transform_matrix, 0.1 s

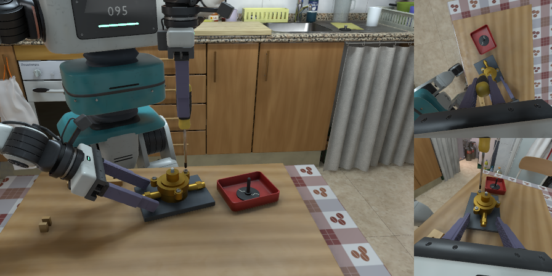R 415 -54 43, 13 79 -60, 99 -16 0, 76. L 408 44 223, 0 0 -100, 89 -46 0, 28. Base. Camera 1007 -245 484, -77 45 -45, 50 87 0
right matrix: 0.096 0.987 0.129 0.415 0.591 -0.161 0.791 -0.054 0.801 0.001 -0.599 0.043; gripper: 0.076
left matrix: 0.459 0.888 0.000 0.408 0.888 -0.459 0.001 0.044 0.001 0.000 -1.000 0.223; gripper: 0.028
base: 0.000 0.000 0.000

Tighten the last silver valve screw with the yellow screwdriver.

right matrix: 0.096 0.987 0.126 0.414 0.609 -0.158 0.777 -0.056 0.787 0.002 -0.617 0.032
left matrix: 0.462 0.887 0.000 0.409 0.887 -0.462 0.002 0.044 0.001 -0.001 -1.000 0.220; gripper: 0.000
